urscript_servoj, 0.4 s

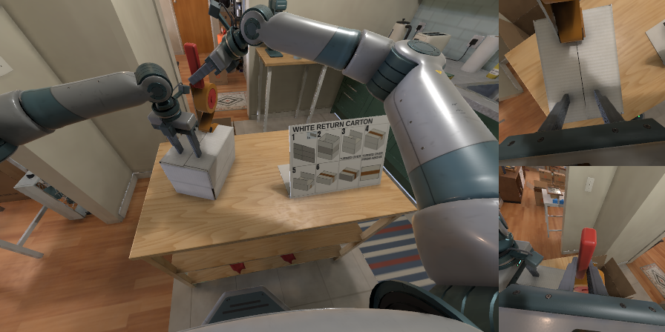R joints 99 24 -85 85 97 -44 -7, 756 81 405, 39 72 -57, 91 -40 12, 22. L joints 92 35 -87 106 86 -88 -132, 615 139 207, 13 -5 -99, -39 -92 0, 62. Torso joints 736. Base. Head -8 48. Camera 131 -11 640, 66 -9 -75, -14 -99 0
servoj([1.7294, 0.4176, -1.4896, 1.4869, 1.6939, -0.7641, -0.1304]) # right
rq_move(212) # right
servoj([1.5993, 0.6157, -1.5210, 1.8545, 1.5041, -1.5329, -2.3082]) # left
rq_move(132) # left
set_torso([0.736])
set_base([0.000, 0.000, 0.0000])
set_head([-0.1412, 0.8386])

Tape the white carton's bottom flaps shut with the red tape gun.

servoj([1.7391, 0.4212, -1.5137, 1.5457, 1.6643, -0.7530, -0.0595]) # right
rq_move(255) # right
servoj([1.5906, 0.6157, -1.5267, 1.8492, 1.4960, -1.5257, -2.3100]) # left
set_torso([0.735])
set_base([0.000, 0.000, -0.0002])
set_head([-0.1384, 0.8377])
